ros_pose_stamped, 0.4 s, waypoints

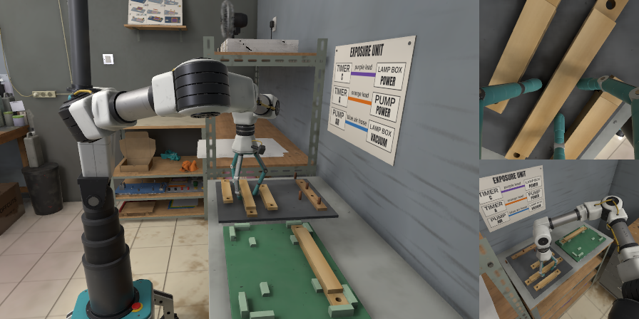R 489 -172 895, 0 0 -100, -99 15 0, 54, tips 0 -33 200, 29 17 200, -29 17 200. Base. Camera 229 -1053 1307, 25 92 -30, 96 -26 1
pose: {position: {x: 0.4893, y: -0.1717, z: 0.8952}, orientation: {x: 0.651, y: -0.759, z: 0.001, w: 0.001}}
gripper: {position: 0.0541}
thumb: {thumb_x: 0.0000, thumb_y: -0.0334, thumb_z: 0.1999}
index: {index_x: 0.0290, index_y: 0.0168, index_z: 0.1995}
middle: {middle_x: -0.0289, middle_y: 0.0168, middle_z: 0.1998}
base: {forward: 0.0000, left: 0.0000, turn_left: 0.000}

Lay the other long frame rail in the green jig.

pose: {position: {x: 0.4896, y: -0.1723, z: 0.8953}, orientation: {x: 0.651, y: -0.759, z: 0.000, w: 0.000}}
gripper: {position: 0.0443}
thumb: {thumb_x: 0.0000, thumb_y: -0.0264, thumb_z: 0.1998}
index: {index_x: 0.0260, index_y: 0.0148, index_z: 0.2016}
middle: {middle_x: -0.0248, middle_y: 0.0148, middle_z: 0.2017}
base: {forward: 0.0000, left: -0.0001, turn_left: 0.000}
